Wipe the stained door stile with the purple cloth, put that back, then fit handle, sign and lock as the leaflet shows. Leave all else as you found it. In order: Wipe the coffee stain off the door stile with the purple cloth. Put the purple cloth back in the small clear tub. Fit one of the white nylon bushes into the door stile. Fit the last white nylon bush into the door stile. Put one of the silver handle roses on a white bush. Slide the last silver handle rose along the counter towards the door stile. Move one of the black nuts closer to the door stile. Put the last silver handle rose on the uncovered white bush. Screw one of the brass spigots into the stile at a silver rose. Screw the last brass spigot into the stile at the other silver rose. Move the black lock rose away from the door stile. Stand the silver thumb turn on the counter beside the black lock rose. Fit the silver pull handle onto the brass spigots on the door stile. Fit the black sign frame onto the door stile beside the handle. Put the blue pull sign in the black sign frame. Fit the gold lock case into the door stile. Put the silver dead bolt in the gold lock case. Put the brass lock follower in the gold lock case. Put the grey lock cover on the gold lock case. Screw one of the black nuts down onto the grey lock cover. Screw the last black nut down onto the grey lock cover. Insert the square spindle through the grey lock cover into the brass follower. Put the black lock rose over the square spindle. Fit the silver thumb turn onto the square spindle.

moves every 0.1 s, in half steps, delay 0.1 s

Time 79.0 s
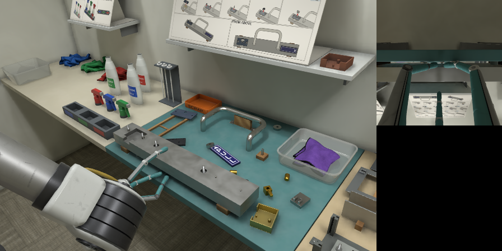C531 R465660439567523570446451568073t500489700i516515700m417548699e459588333

R434460520496500502500i494492500
R430466543496500502500i493492499
R427476558e477528549
R424486566e470534562
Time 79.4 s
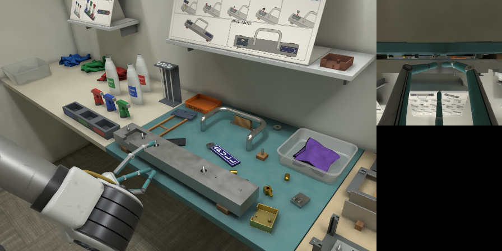C531 R456655443567526570446452569067t500489700i511506700m417548699e458590334

R423492572e464536568
R423494572e458536569
R423494572e454534566
R428494569e455532563
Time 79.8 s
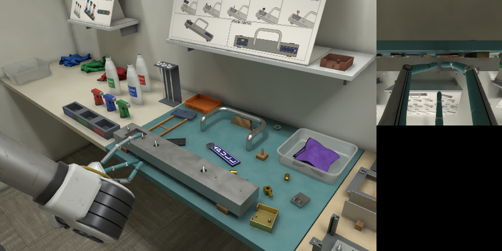C531 R442654456567526570446452569066t500489700i510506700m417548699e450598348

R432496564e456528558
R445496553e464520547
R459496538
R476496522
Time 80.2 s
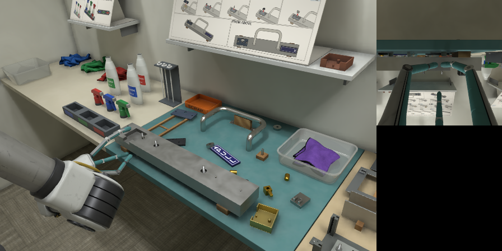C531 R433654464567526569447452570066t500489700i510506700m417548699e444601355

hold
R495498503
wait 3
Rt500495500i504502500
hold
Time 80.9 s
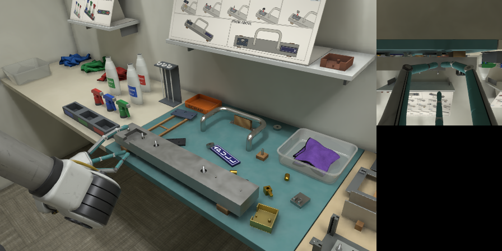C531 R431654466567526570446452569066t500489700i510506700m417548699e442602358

Ri503502500
hold
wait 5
R496516502502500499500
R497532504504500498500
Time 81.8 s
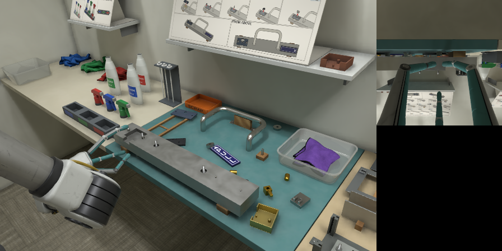C531 R431654466567526570446452569072t500484700i514508700m417548699e442602358

R503540510
R511536517503500496500
R522524527
R530512534e505492522
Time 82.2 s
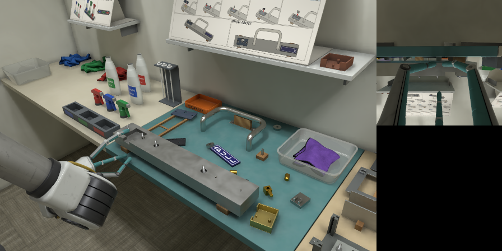C531 R432659468567524570446451569072t500484700i514508700m417548699e439604359

R533502535
R531498528
R533498519
R536498512i502498500
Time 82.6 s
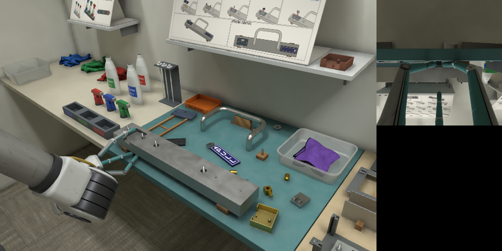C531 R438660473568523570446451569072t500484700i512508700m417548699e440602362

R539498508i503498499
R540498506i503497499
R540500506i504497500
R541500505i505497501
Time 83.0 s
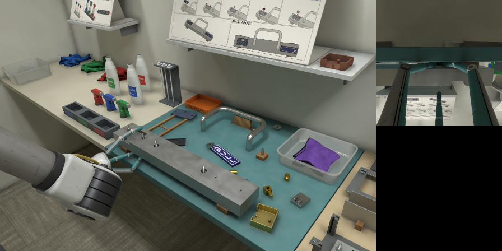C531 R444660475567523570446451568072t500484700i513508699m417548699e443600362

R541500505i505497502
R540500503i505497502
R539500504i504496502e520484498
R539502504i503496501e519484501
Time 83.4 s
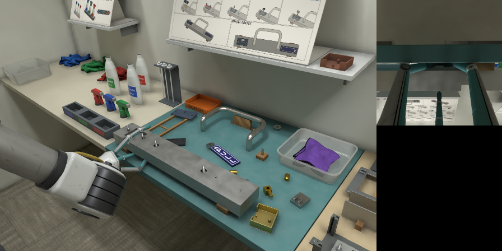C531 R450660476567523570446451568073t500484700i514508700m417548699e445599361

R541502505i502495500
R541502505i500496498
R539500504i500496497
R534500504t500501499i501497497
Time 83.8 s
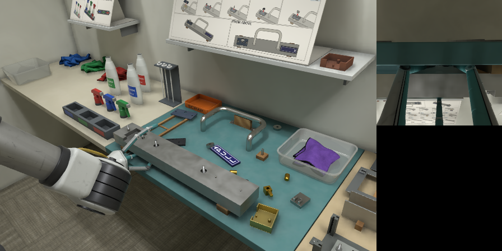C531 R458660477567523570446451568071t500484700i512507700m417548699e449596361

R524500503i503498498
R512500500t500503498i504499500
R500500496i505500503
R493500492i504498504
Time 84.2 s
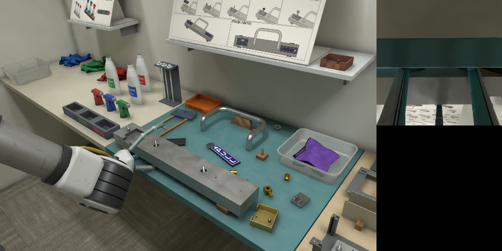C531 R462660477567524570446451568071t500485699i513508698m417548699e450595360

Rt500500501i502497503
Rt500499501i501495502
Ri501494501
Rt500499500i501494499
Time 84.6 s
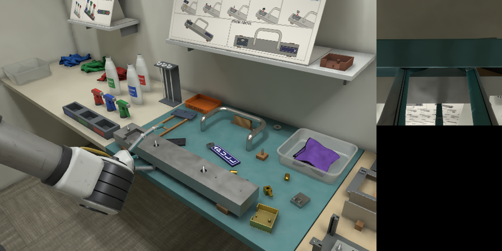C531 R462660476567524570446451569071t500486699i513508702m417548699e450596360

Ri501495496
Ri505499497
Rt500500501i507501497
Rt500505500i501499499
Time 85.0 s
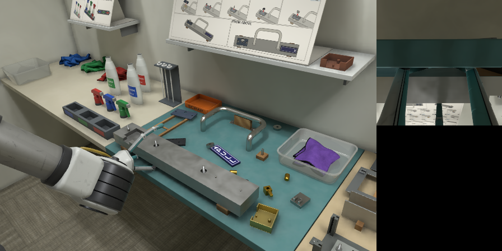C531 R462660476568523570446451569070t500485699i511505698m417548699e450596360

Ri499499502
Rt500503500i494496502
Ri492494502
Ri492494502
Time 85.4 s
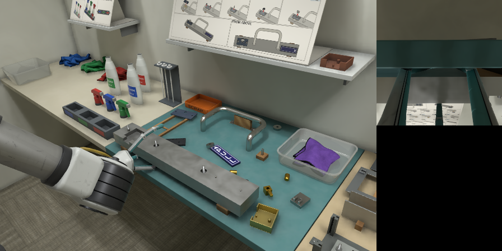C531 R462661476567524570446451569066t500489699i509505699m417548699e450596360

Ri499500501
Ri504505500
Ri506509498
Ri506510498
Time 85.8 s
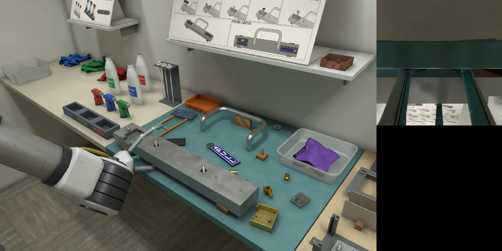C531 R461661476567523570446452569064t500489700i507504700m417548699e450596360

Ri505506498
Ri503501499
Ri500495501
Ri497491502
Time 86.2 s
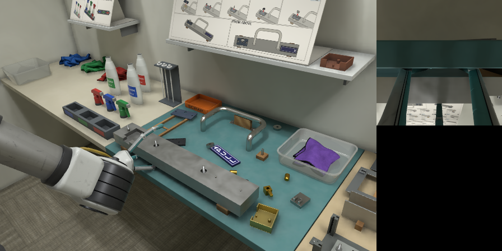C531 R461661476567523570446451569069t500489700i512510698m417548699e450596360

Ri496488502
Ri495489502
R502500504i496493501
R506500506502500499500i498500500
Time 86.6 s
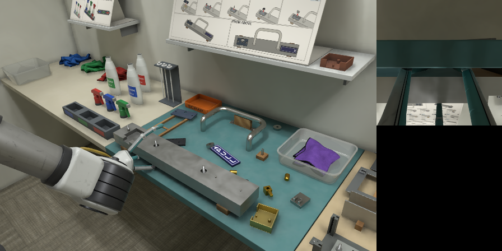C531 R462661476567523570446451569063t500489700i506498701m417548699e450596360

R508502511i502508498
R508502511i504513498
R505500509i503514498
Rt500501499i505512497
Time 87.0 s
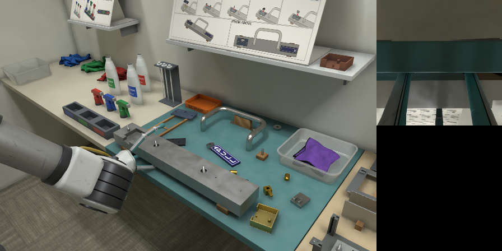C531 R463661478568523570446451568067t500489700i509510699m417548699e449596361

Ri505505498
Ri503497500
Rt500499500i501488503
Rt500499501i499482502
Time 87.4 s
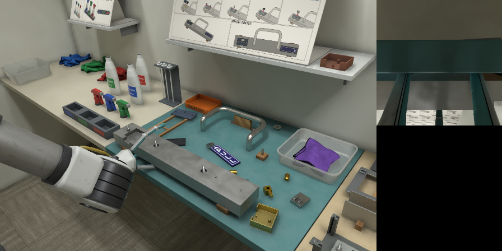C531 R463661478567523570446451568069t500490699i512513698m417548699e449596361

Rt500498502i500481502
Rt500499501i499481501
Rt500501500i502487501
Rt500501499i504493499
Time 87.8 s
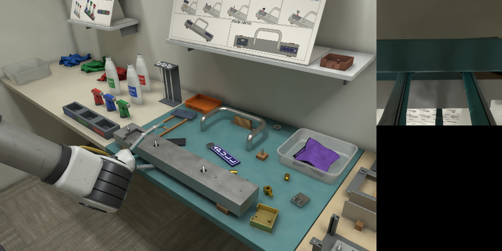C531 R462661479567522570446451568064t500488700i506498701m417548699e449596361

R494502485i507502498
R483502473i507507498
R465502460i506510498e502502478
R454500452i507511499e500504475
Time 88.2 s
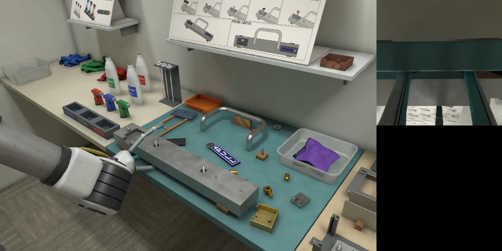C531 R462661476568523570446451568064t500489700i508504698m417548699e449596360

R447500449i508509500e497508474
R444500447i506503503e494512469
R442500443i500493503e493514470
R442500440i498485502
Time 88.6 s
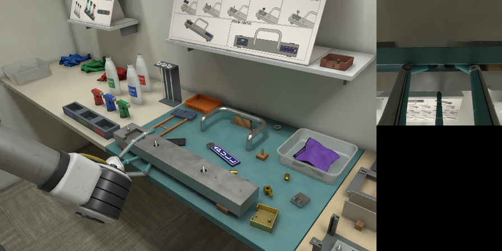C531 R454661468567523570446451568072t500489700i514514699m417548699e449597356

R442500440i499482502
R444496444i498481500
R455480456497500499500i501487499
R471462472496500502500i502498498e514492479
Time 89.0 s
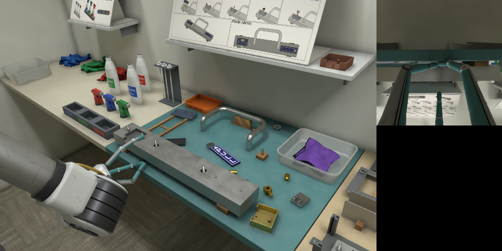C531 R444660458567523570446451568067t500488700i509493701m417548699e447600350

R485454485496500502500i501509498e520484487
R492460493496500502500i500511499
R494474497i500509500
hold
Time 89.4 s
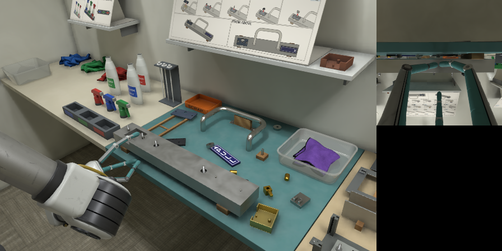C531 R442654456567526570446452569066t500489700i510504699m417548699e450598348

hold
hold
hold
R497490499494500506500t500490500i509506500m505497500
R496482497485500515500m509495500
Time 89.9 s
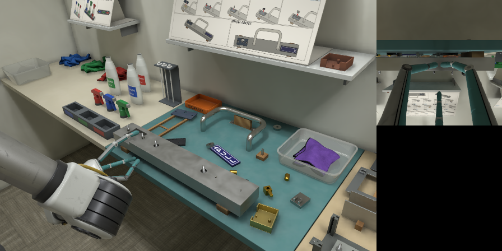C531 R442654456567526570446452569066t500488700i510505699m417548699e450598348

R496468497473500526500m510494500
R495458496463500536500m510494500
R496450497455500543500m510494500e549452494
R495446498452500546500m510494500e552446508
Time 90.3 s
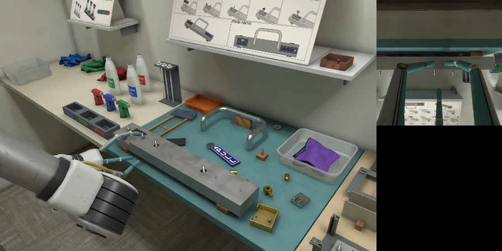C531 R442650455560550562455457578068t500479700i519511699m433539700e456592345

R496444500452500546500m510494500e550442521
R497442504451500547500m510494500e549438531
R503436510451498547500m510494500e545432541
R509432516451498547500m510494500e544428551
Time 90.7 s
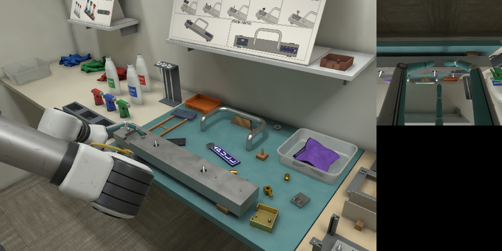C531 R441643455543578545465469588057t500479700i519511699m446531700e464583350

R513428520451498547500m510494500e540424560
R516426521449500548500m510494500
R517426523451500547500m510494500
R516428521452500546500m510494500
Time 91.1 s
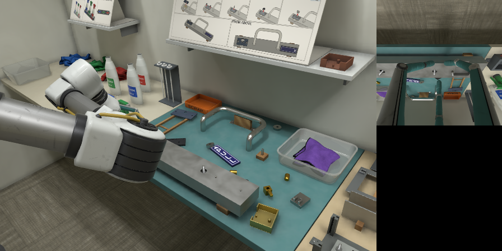C531 R443634456523594524470484594049t500479700i519511699m457524700e468574358

R510440518460500540500m511494500
R507454512469500531500m511494500
R501472506m511494500
R499486503491500509500m511494500
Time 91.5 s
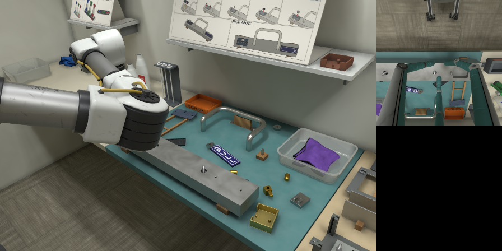C531 R444625458501600501472499596037t500479700i519511699m472516700e470564370

Rt500502499i497498499m502499499
Rt500508498i490494497m507496498
Rt500499500i501500500m504498500
Rt500501500i498499500m506497500
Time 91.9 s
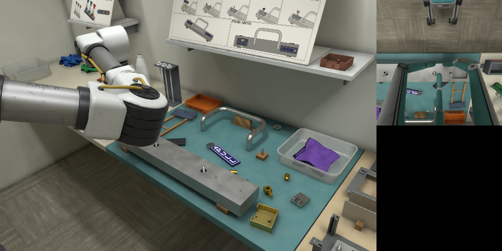C531 R444624458500600500472500596023t500484698i513507698m479512698e470563371

Rt500495501i506503502m501500501 B503500500
Ri503502501 B513500500
B528499500
B542498500
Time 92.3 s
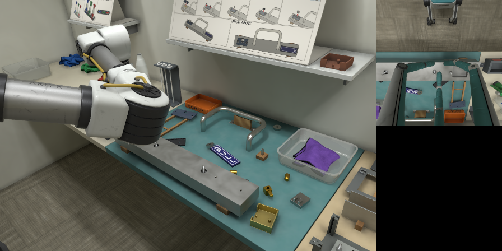C531 R447624461500600501472499596029t500479699i518510699m482511699e474563375

B552498500
B559498501
B562498501
B561498501
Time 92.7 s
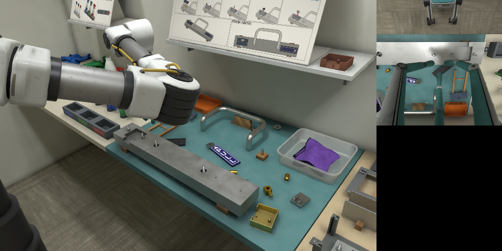C531 R462624477500600500472500596029t500479699i518511699m482511699e486563387

B556498500
B547498500
B534499501
B519500501
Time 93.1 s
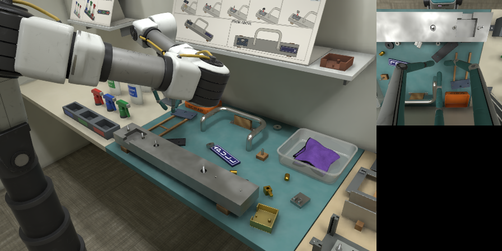C531 R477625493499600500472500596029t500479699i518511699m482511699e502563404

hold
hold
hold
hold
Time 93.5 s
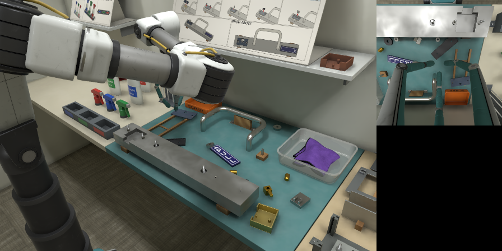C531 R478624495500600500472500596029t500479699i518511699m482511699e505563408

hold
hold
hold
hold
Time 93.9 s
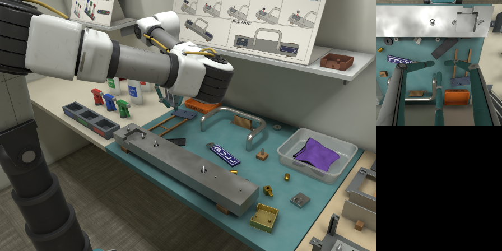C531 R479624495500600500472500596029t500479699i518511699m482511699e505563408

hold
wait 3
Re504490500
Re515464499
Re525436500
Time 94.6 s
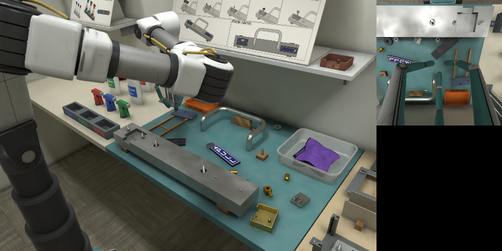C531 R479625495499600500472500596029t500479699i518511699m482511699e506562408

Re529418503
Re527414504
Re523408508
Re518408508
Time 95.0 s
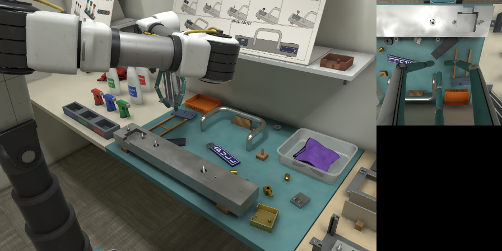C531 R479624495500600500472500596029t500479699i518511699m482511699e509552409

Re513408511
Re508412514
Re504432511
hold
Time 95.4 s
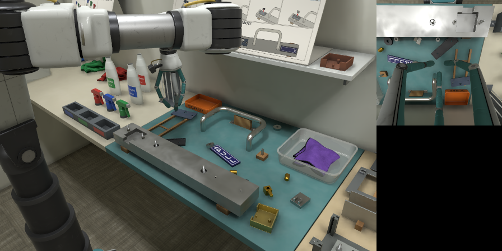C531 R479624495500600500472500596029t500479699i518511699m482511699e511537411

hold
hold
hold
R496490497498492501500t500501500i499500500m501499500
R495484496495480503500t500503499i495497499m504497499
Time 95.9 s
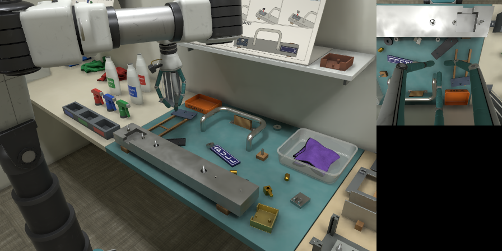C531 R479624495500600500472500596029t500479699i518511699m482511699e512531412

R491492491490460507500t500501500i499499500m500499500
R487508489486444512500i501500500
R485522485485430518500
R484528484485424519500
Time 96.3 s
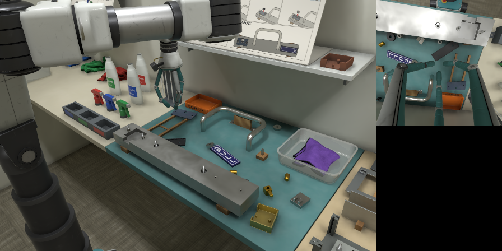C531 R478624493497600496455502589026t500480699i516509699m483509699e511531413

R484530484487422523500e489518522
R483530482488422525500e487522526
R483530482489422526500e487520526
R483530482490422528500
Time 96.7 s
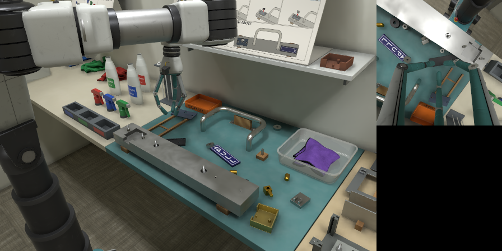C531 R475629490489598484422501562028t500480699i518510699m482510699e509534417

R483534482491424530500
R484538484494430531500
R489544488496448525500
R492548493497468515500
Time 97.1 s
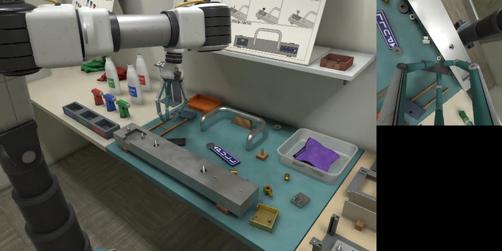C531 R472635486481594472403486520028t500480699i518510699m482510699e506541421

R495536496499484507500
R496520497
hold
hold
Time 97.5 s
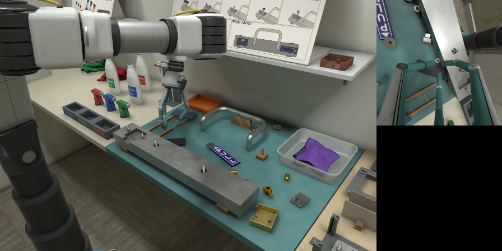C531 R472641485479593469402481510028t500480699i518510699m482510699e505544422

hold
Ri513508500
Ri520512503
Ri521512503
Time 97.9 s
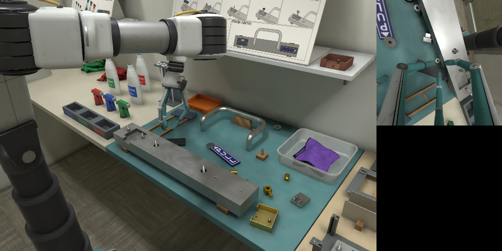C531 R472641485479593469402481510037t500480699i529517700m482510699e505544422

Ri522512501
Ri522513499
Ri522513498
Ri522513496
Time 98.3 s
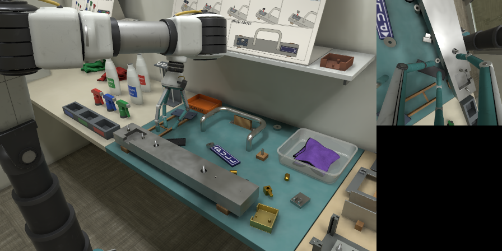C531 R472641485479593469402481510056t500480699i554531701m482510699e505544422

Ri522513495
Ri522512493
Ri521512492
Ri518511492
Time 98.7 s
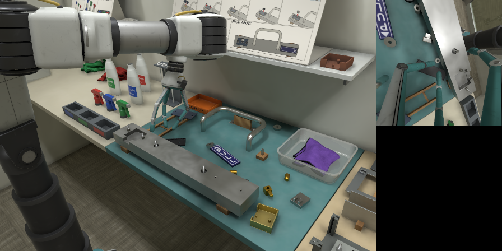C531 R472641485479593469402481510078t500480699i583548695m482510699e505544422

Ri513508494
Ri509505496
Ri507504497
R493506495i502501499
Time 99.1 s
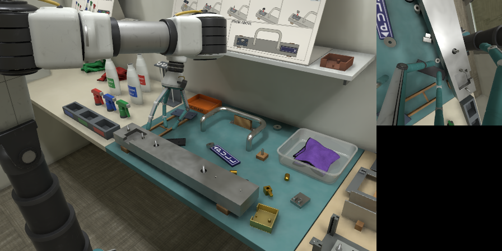C531 R472641485479593469402481510091t500480699i600558687m482510699e505544422

R484520488i502501499
R477538478
R473550476e498524492
R477554478i501501500e495526496
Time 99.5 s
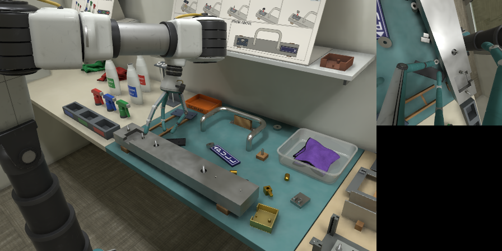C531 R469645483479593469402481510093t500480699i603559686m482510699e505545422

R484554488i501501500e493526499
R492552493i502501500e490528503
R496550497i502501499
R496546497i503501498
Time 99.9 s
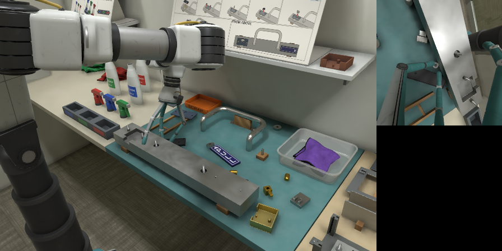C531 R467654481479593469402481510095t500480699i605561686m482510699e504550422

R492540493i503502498
R493528492i502501499
hold
Ri501501500
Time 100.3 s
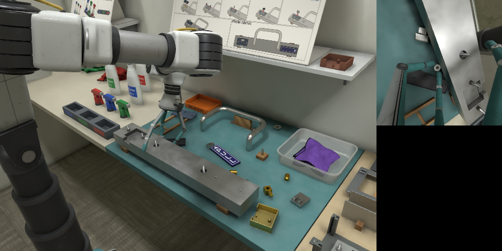C531 R467660480479593469402481510097t500480699i608562684m482510699e502554422

hold
Ri502501499
Ri503501498
Rt500503501i502501499m504498501
Ri502501499
Rt500504501i502501499m504498501
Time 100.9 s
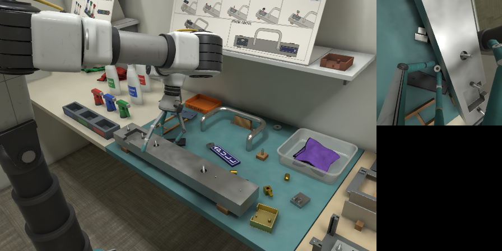C531 R467661480479593469402481510097t500482700i612564682m485508700e502554422

Rt500506500i502501499m505497500
Rt500507499i502502498m506497499
Rt500508498i502502498m507496498
Rt500509497i502501498m507493497
